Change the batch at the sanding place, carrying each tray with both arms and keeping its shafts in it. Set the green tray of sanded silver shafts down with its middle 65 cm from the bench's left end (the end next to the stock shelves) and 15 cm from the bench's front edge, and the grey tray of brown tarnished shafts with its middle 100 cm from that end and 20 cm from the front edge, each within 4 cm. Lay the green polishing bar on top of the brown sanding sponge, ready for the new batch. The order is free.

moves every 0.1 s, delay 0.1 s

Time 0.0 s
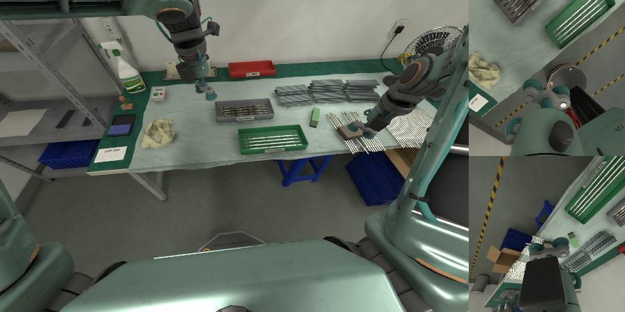C557 R598593334498599511418492557040e551494288 L481570349512599504567495426040e430501285

hold
R500503500 L500503500
R500509500e500509500 L500509500e500509500
R500518500e500518500 L500518500e500518500
R500524500e500523501 L500524500e499523500
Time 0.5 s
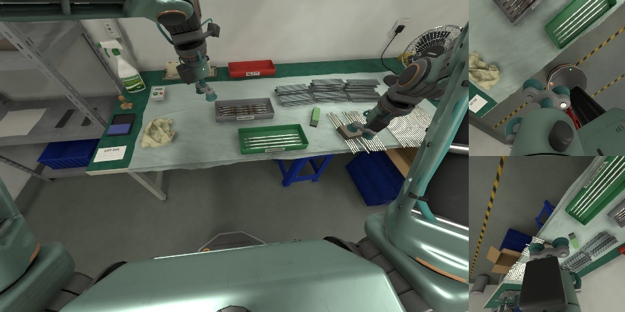C557 R598594334498599511418492557040e551493288 L481571349512599504567495426040e430500286

R500525500e500523502 L500525500e499523501
R500523500e500522501 L500524500e499522501
R500518500e500520498 L500519500e500520499
R500510500e499515496 L500510500e502515497
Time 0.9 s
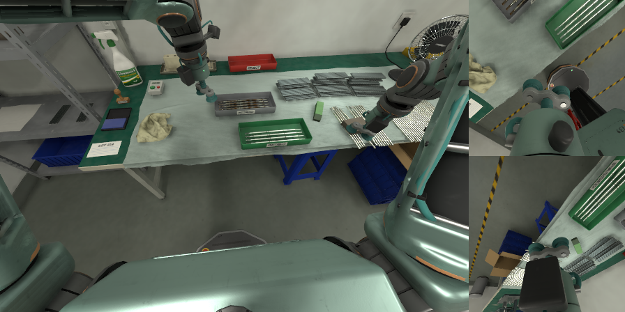C557 R598595334498599511418492557040e551494289 L481572349512599504567495426040e430500286

hold
hold
hold
hold
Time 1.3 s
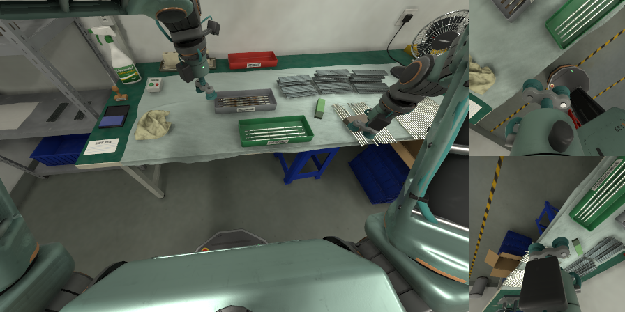C557 R598593334498599511418492557040e551494288 L481570349512599504567495426040e430501285

R500501501500502500500
R501502506500510501500
R502503512500520502500
R503505519500531503500
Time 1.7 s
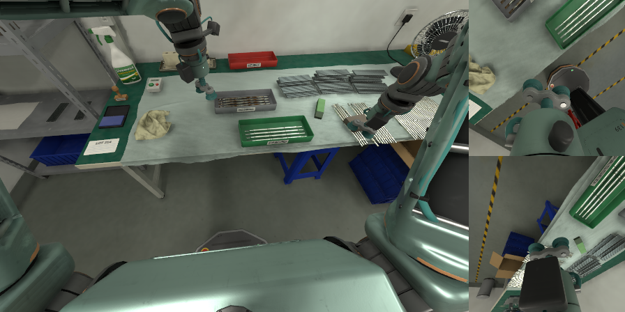C557 R598594336498599511424491565040e552494288 L481570349512599504567495426040e430501285

R505506524500540504500
R505507529501547505500
R505507531501552506500
R506508532502554506500
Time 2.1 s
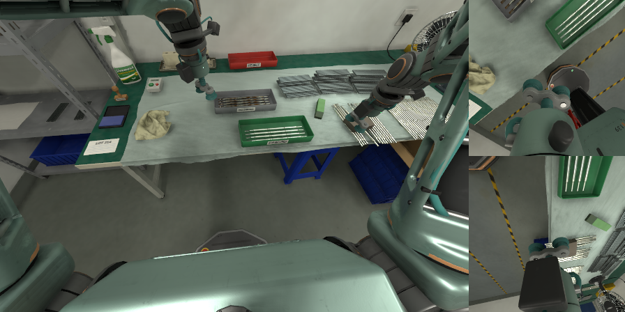C557 R600596347499599512477488596040e558496292 L481570349512599504567495426040e430501285

R506508533502554506500
R505508533502554507500
R505508533502554507500
R506508532502554507500
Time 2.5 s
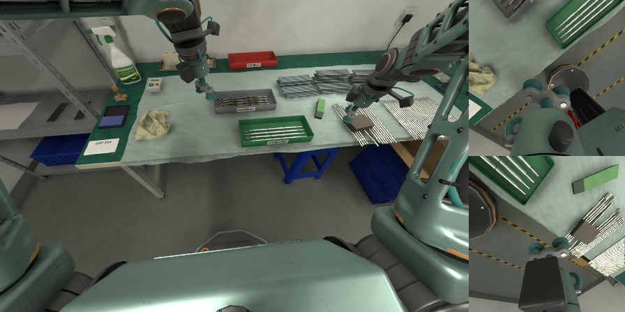C557 R603600361500599514554488583040e567500297 L481570349512599504567495426040e430501285

R506507533503554507500
R505508533503554508500
R505508533503554508500
R505508532504554508500
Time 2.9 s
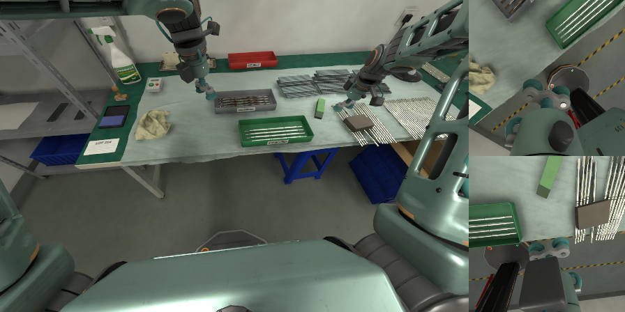C557 R605603375502599516598495518040e577507303 L481570349512599504567495426040e430501285

R505508532504554508500
R505508532504554509500
R506508533504553509500
R505510533504553509500
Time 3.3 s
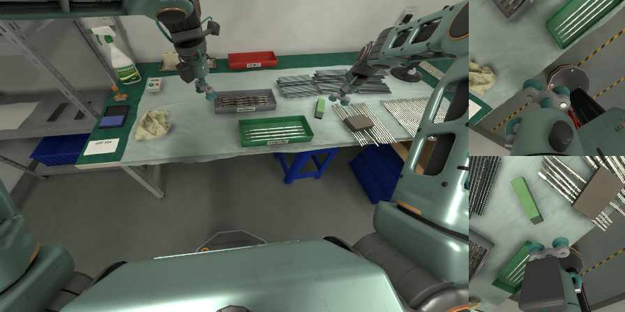C557 R608607389503598518581508441040e585516309 L481570349512599504567495426040e430501285

R504511532504553509500
R504513530505552509500
R504515528505550509500
R504516522504543508500
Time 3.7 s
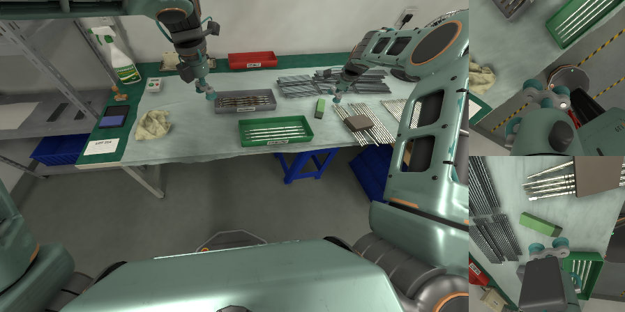C557 R610612402505598520514519403040e589530317 L481570349512599504567495426040e430501285

R503515516504534506500
R501512510503524504500
R500508505502516503500 L499500499
R500505502501508501500
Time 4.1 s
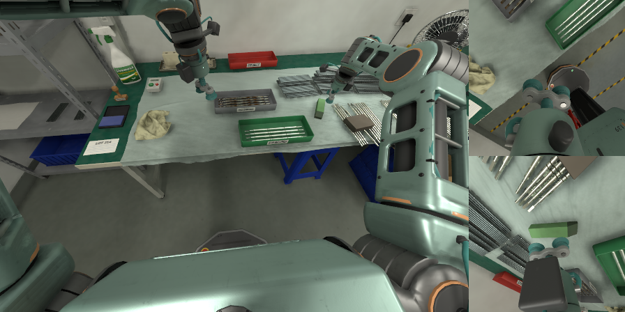C557 R611618408506598521468522408040e589542323 L481570349512599504567495426040e430501285

hold
R499500500501500500500
hold
hold
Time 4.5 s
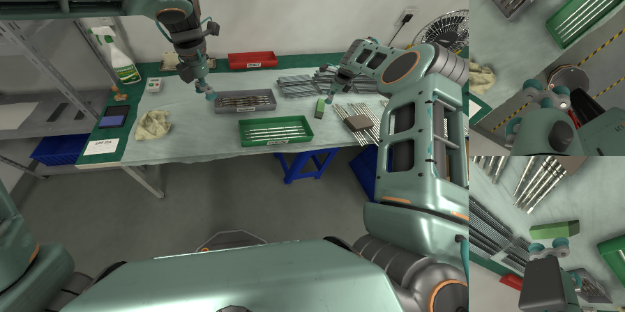C557 R611619408506597522463523410040e589543323 L481570349512599504567495426040e430501285

R497508503
R494516507
R493523509500501500500
R495524509500501500460
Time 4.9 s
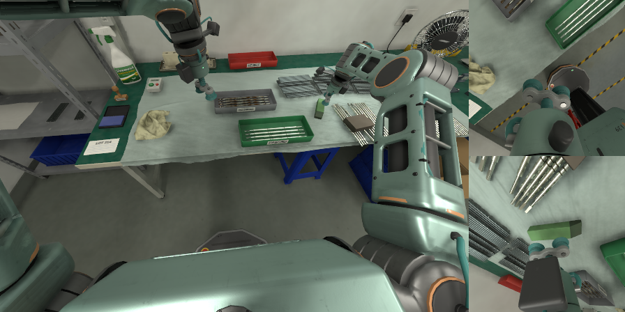C557 R610623410506597522463523410040e588546325 L481570349512599504567495426040e430501285

R498522507
R500518505
R501514504
R500510503
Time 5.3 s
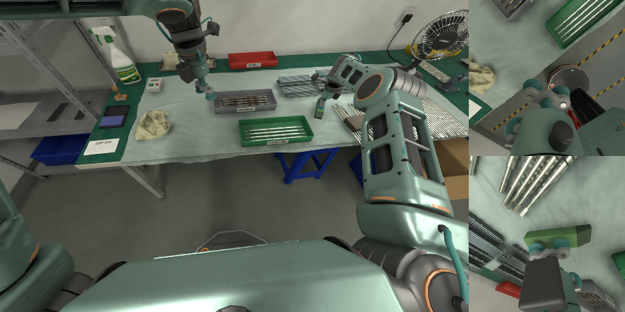C557 R609632413507597522462522410000e586556328 L481570349512599504567495426040e430501285

hold
R500504501
hold
hold
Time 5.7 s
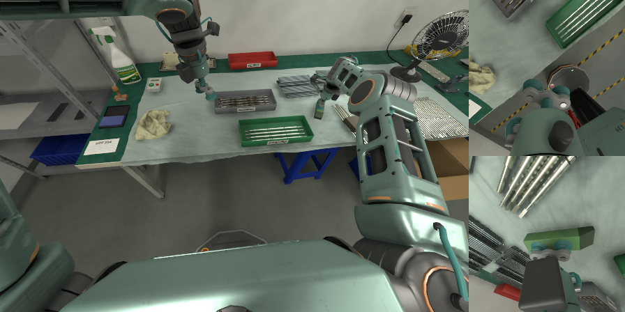C557 R609633414507598520463522410000e585560329 L481570349512599504567495426040e430501286

R502493500
R505482497
R510468494501502500500
R514461488501504500500
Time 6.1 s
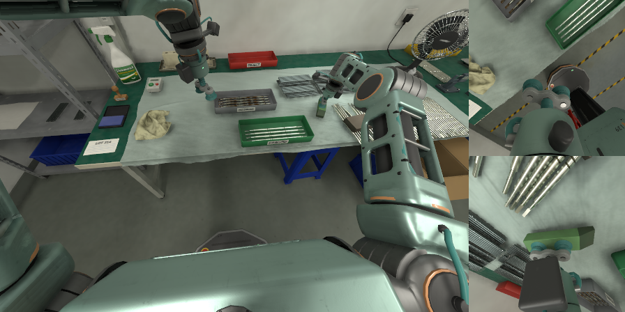C557 R611628412507598521462522410000e586556327 L481570349512599504567495426040e430501285

R525468479501505500500 L500499499
R536480471501507500500
R542491467500508500500
R544497465500508500500
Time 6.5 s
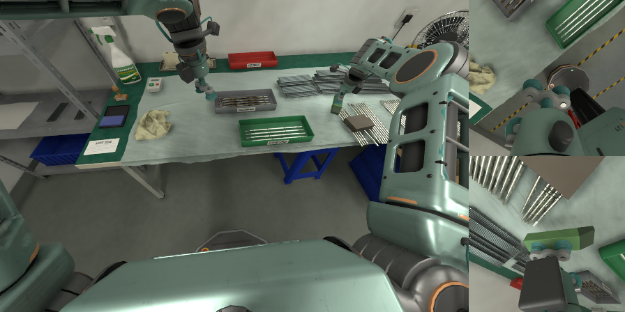C557 R622617403508597521454522414000e594542321 L481570349512599504567495426040e430501285

R543500465500508499500
R540501467501507499500
R533508474501506499500
R523514482501505500500
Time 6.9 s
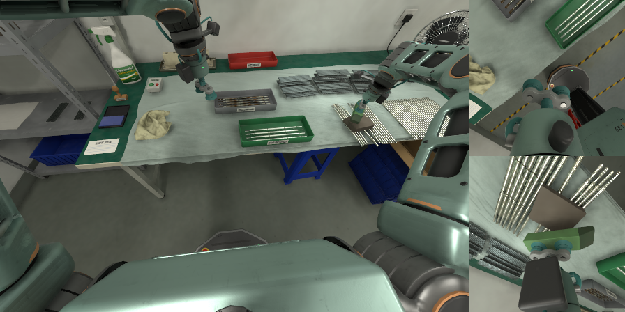C557 R640617388511597520445522419000e607536312 L481570349512599504567495426040e430501285

R514516489
R507513494
R502507498501500499500
hold
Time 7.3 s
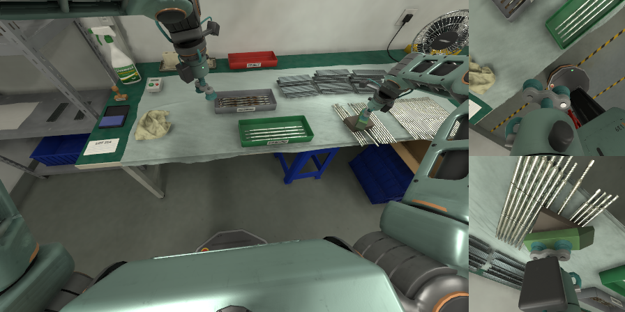C557 R645624384511598519442522421000e612538308 L481570349512599504567495426040e430501285

hold
R501500500500500500530
hold
hold
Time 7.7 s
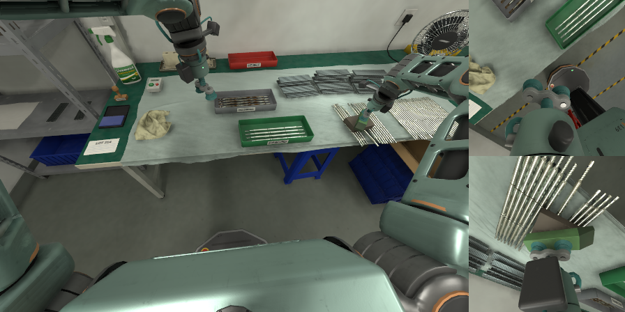C557 R645624384511598518442521421000e612538309 L481570349512599504567495426040e430501285

R500499500
hold
hold
R500499500 L500501500
R500491500 L503507502502503500500
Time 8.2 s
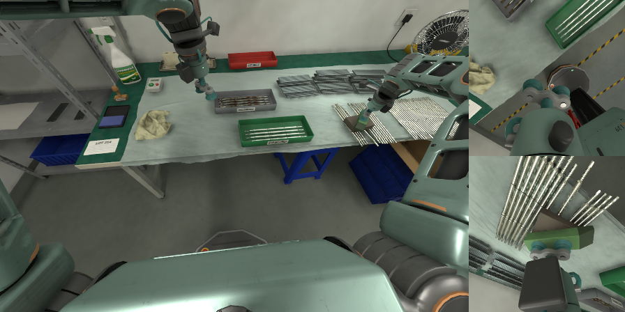C557 R645624384512598519442522421040e612538309 L481570349512599504567495426040e430501285

R499481500501499500500 L506513503504506500500
R495474499502496501500 L507519504506508500500
R488472497503492503500 L508524505508509499500
R476481493504487504500 L510527506509510499500
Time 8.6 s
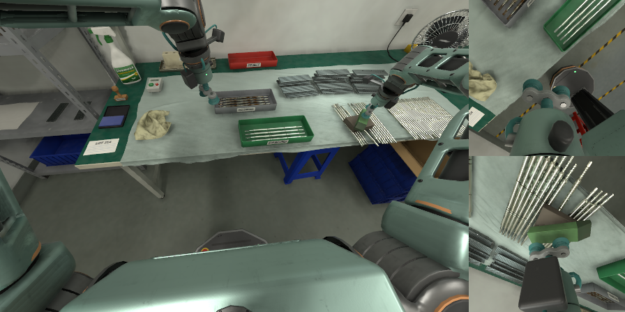C557 R644617384511597521444523420040e612534306 L483575350512599508561499421040e430502287

R466492490504484505500 L511529507509511500500
R461501489505484505500 L512530507510512500500
R460505489505484505500 L512530507510512499500
R459506489505483506500 L512530507510512499500
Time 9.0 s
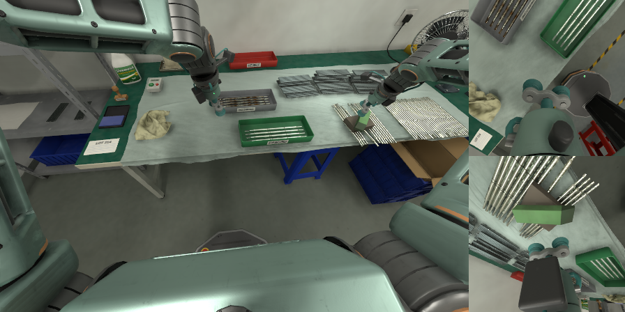C557 R631612380499596528461526412040e616526297 L488588353515597519548510413040e430506292

R459506489505483506500 L511530507510512500500
R460506490505483506500 L511530508510512500500
R460507489505483506500 L511530508509512499500
R459506489505483506500 L511530508509512499500
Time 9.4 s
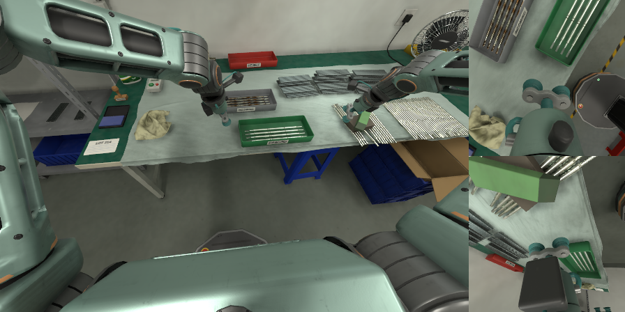C557 R614615376484593534481531407040e621525291 L493600356520593530532522408040e431511297

R460506490504484506500 L510530508510512500500
R465505491504486505500 L509527507509511500500
R471505492504488504500 L507522507507509499500
R477503494503490503500 L505516505505507499500
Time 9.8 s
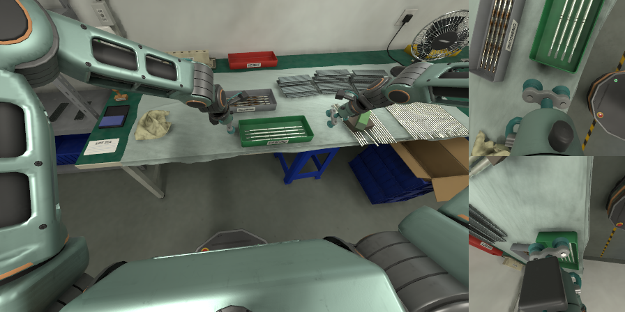C557 R597617372469589535500537407040e623526288 L497613359527589538516534407040e434518303

R484502495502493503500 L503512504504505500500
R492501497
R498500499500499501500
hold
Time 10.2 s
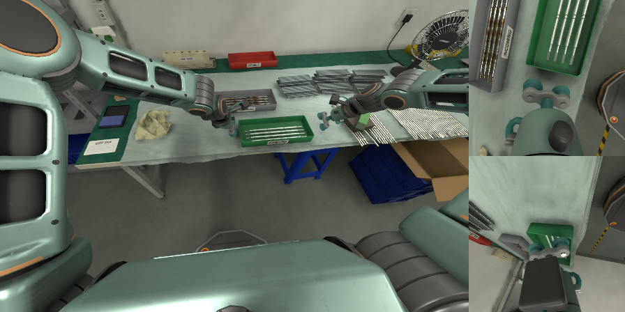C557 R590618370463586534509540409040e624528288 L499618361530586540509540409040e435522305

hold
R499508502 L503508499
R498517503 L506516498
R498524504500499500500 L506524501
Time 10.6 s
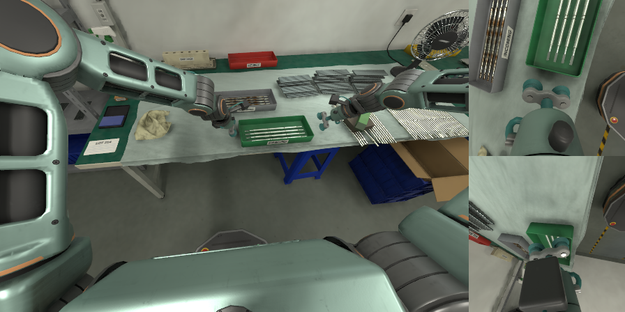C557 R590619370462586534509540409040e624528289 L500619361530586540509540409040e435523306

R498527505 L504527503500499500500
R498526504 L503526504
R497521504 L502522503
R495517503 L503517504
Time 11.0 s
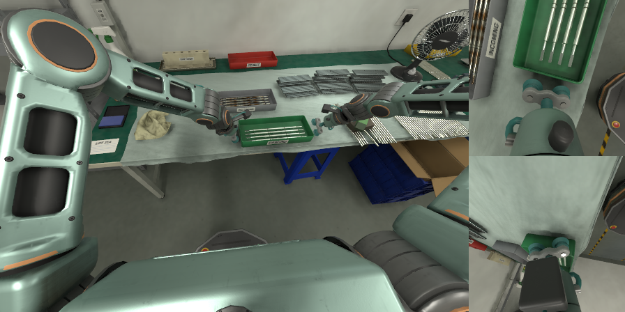C557 R589630372462586533510540409040e623534295 L502630361530587540510539409040e438530310

R493513503 L505513504
R490507501 L509508503
R488503499 L512504501
R487500498 L512500500
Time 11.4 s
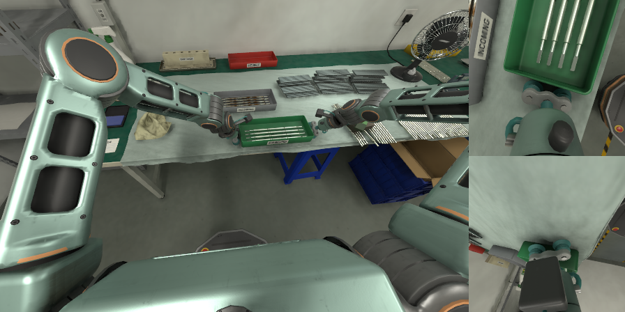C557 R586636373462586533510540409040e622537299 L504636363530586540510539409040e441535312

R486497498 L514496500
R486490498 L514489500
R487484499 L514483499
R487479498 L514479498
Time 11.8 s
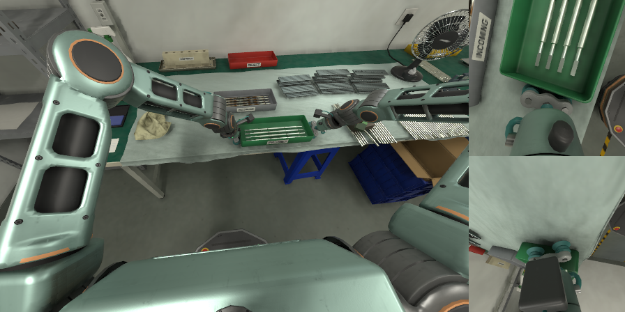C557 R585635373463586534508539408040e621536298 L504635364529587540511539409040e442535312

R487479499 L514479499
R487485499 L513485499
L513492499
hold
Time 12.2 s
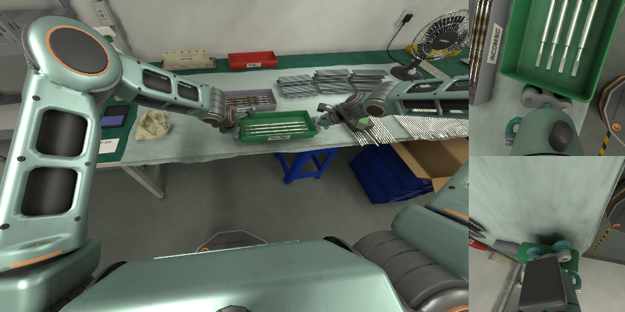C557 R586629373462586534508539409040e622533296 L505629364529587541511539409040e441531310

hold
hold
hold
hold
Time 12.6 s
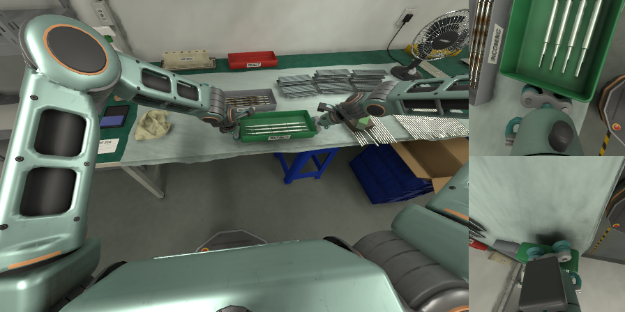C557 R585629373462586534508539408040e622533296 L505629364529587541510539409040e441531310

hold
hold
hold
hold
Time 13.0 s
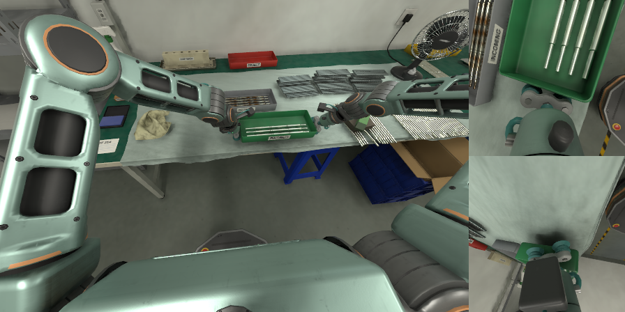C557 R585629373462586534508539408040e622533296 L505629364529587541510539409040e441530310

hold
hold
hold
hold
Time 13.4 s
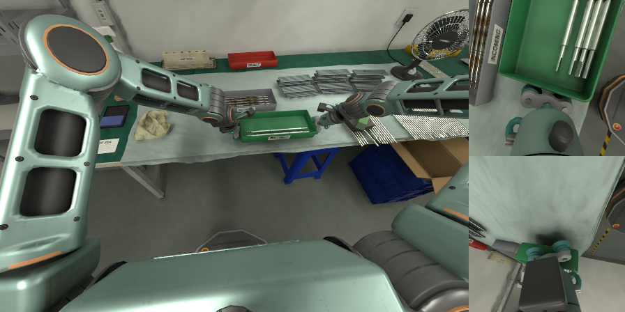C557 R585629373462586534509540409040e622533296 L505629364529587541510540409040e441530310

hold
R480495500 L508496500
R472494502 L501494502
R464494503 L493493503
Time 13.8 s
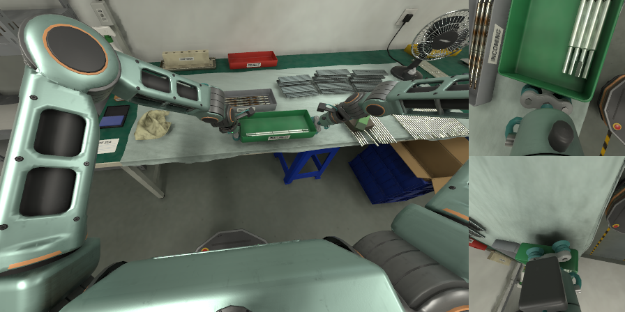C557 R584629373462586534509540409040e621533296 L504628364529587541510540409040e440530310

R457494504 L487494505
R450494506 L480495507
R445495507500499500500 L475496508
R441496508 L471497508499501499500
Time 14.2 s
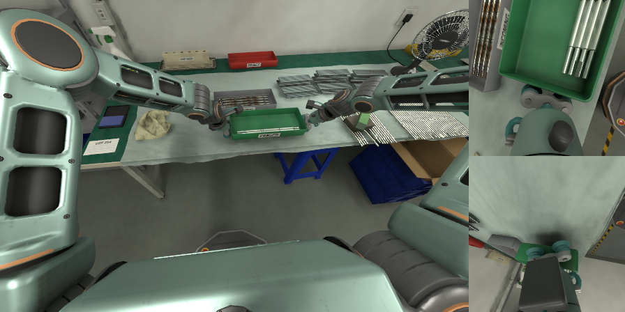C557 R573628375462586534509539409040e615531301 L492627367529586541510540409040e431529309

R440496508500499499500 L470497509
R440496508 L470496509
R440496508500499500500 L470496509
R441497507 L470497509
